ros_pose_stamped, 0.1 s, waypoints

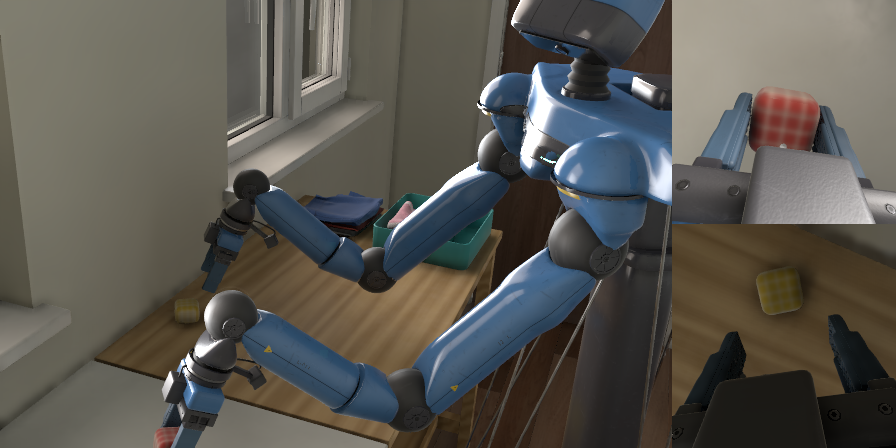R 677 -277 103, 40 1 -92, 10 -99 3, 77. L 696 297 110, 39 11 -91, 26 -96 0, 56. Base. Camera 568 1264 875, -9 -92 -39, -100 8 4
right_pose: {position: {x: 0.6772, y: -0.2768, z: 0.1034}, orientation: {x: 0.977, y: 0.051, z: 0.205, w: 0.006}}
right_gripper: {position: 0.0768}
left_pose: {position: {x: 0.6963, y: 0.2971, z: 0.1105}, orientation: {x: -0.969, y: -0.131, z: -0.206, w: 0.028}}
left_gripper: {position: 0.0561}
base: {forward: 0.0000, left: 0.0000, turn_left: 0.000}

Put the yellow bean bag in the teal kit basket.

right_pose: {position: {x: 0.7013, y: -0.2765, z: 0.0862}, orientation: {x: 0.986, y: 0.051, z: 0.159, w: 0.000}}
left_pose: {position: {x: 0.6960, y: 0.2974, z: 0.1104}, orientation: {x: -0.969, y: -0.131, z: -0.206, w: 0.028}}
left_gripper: {position: 0.0533}
base: {forward: -0.0004, left: 0.0001, turn_left: 0.001}
